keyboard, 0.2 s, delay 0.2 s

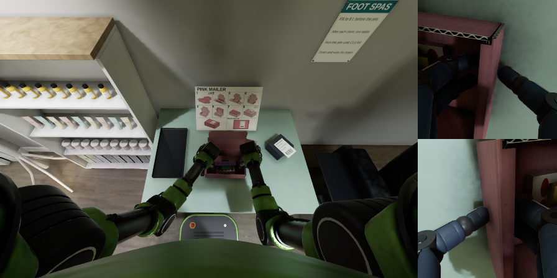R 215 940 348, -21 98 1, -98 -21 2, 5, tips 0 -6 139, 12 16 147, -12 16 147. L -15 929 335, 21 98 0, -98 21 2, 20, tips 0 19 146, 12 -18 147, -12 -18 147. Base. Head 0 60. Camera 975, 0 87 50, 100 0 0

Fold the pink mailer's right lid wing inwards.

R> a1 r15 s1 z18 thumb 0 -12 4 index 0 3 -1 middle 0 3 0 L> s1 x11 thumb 0 4 0 index 0 4 0 middle 0 3 0
